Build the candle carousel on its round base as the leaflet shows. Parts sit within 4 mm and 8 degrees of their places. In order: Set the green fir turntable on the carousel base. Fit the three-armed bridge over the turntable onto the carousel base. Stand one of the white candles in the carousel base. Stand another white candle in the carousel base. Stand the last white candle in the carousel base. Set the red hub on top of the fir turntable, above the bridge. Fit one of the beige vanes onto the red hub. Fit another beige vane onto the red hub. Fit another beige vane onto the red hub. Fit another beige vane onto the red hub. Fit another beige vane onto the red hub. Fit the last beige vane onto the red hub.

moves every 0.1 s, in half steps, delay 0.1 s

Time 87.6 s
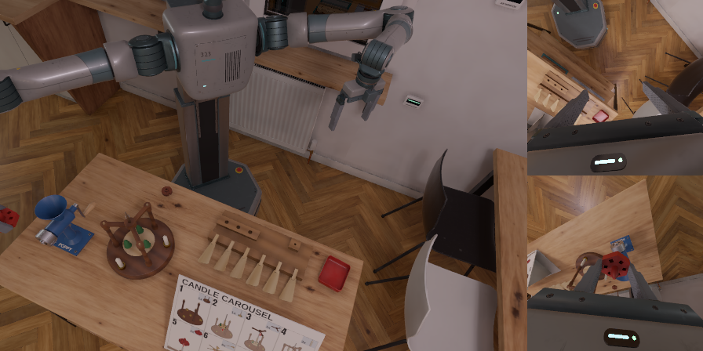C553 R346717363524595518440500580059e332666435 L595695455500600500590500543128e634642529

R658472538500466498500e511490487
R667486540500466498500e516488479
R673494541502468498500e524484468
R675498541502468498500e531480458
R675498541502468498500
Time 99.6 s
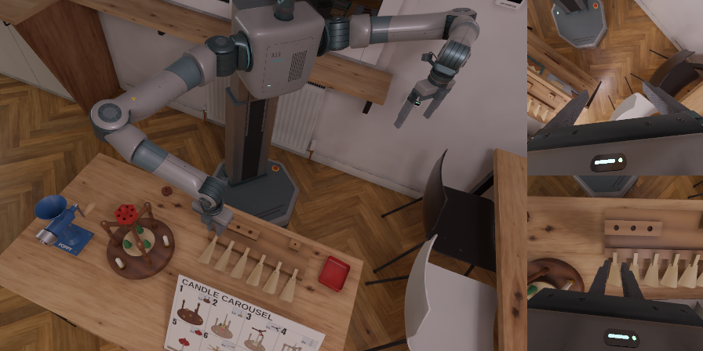C553 R485769384502600504588500453028e412673419 L654695463500600500590500543128e693642537

R500538502
R500522502
R500510502
R500504502
hold
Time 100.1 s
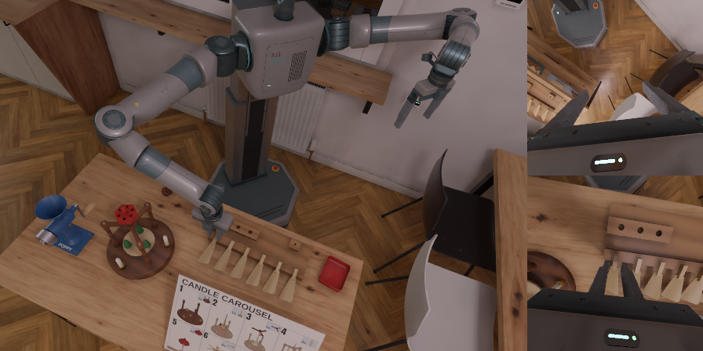C553 R485777384502600504592500461028e414676418 L654695463500600500590500543128e693642537

hold
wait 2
R500506502500500502500
R500516502
R500530502
R500538502
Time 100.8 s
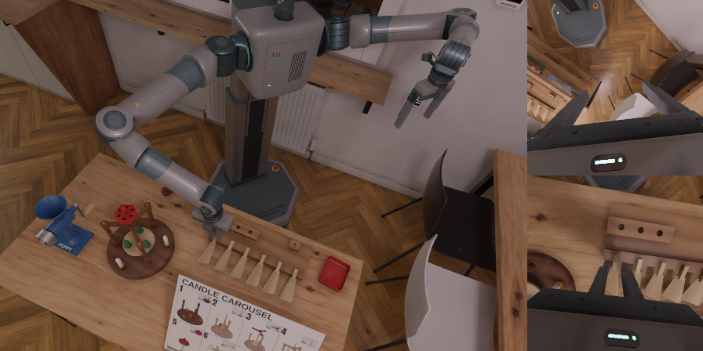C553 R485778384502600504592500461028e414676417 L654695463500600500590500543128e693642537

R500538502500498500500
R500530502
hold
R500506502
hold
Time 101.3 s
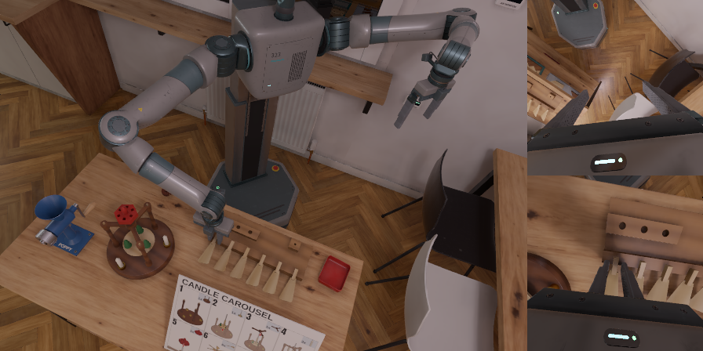C553 R485785384502600505592500461028e416679416 L654695463500600500590500543128e693642537

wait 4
R498500502
hold
hold
R500498502500500500480
hold
R500498502
hold
hold
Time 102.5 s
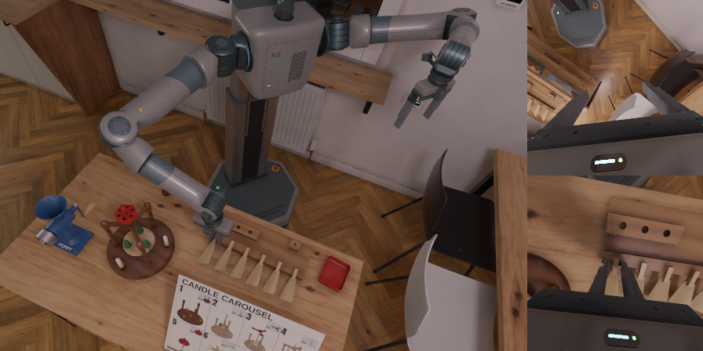C553 R485785384502600505592500462028e416679416 L654695463500600500590500543128e693642537

hold
hold
hold
R498492502
R498482502
R498460502
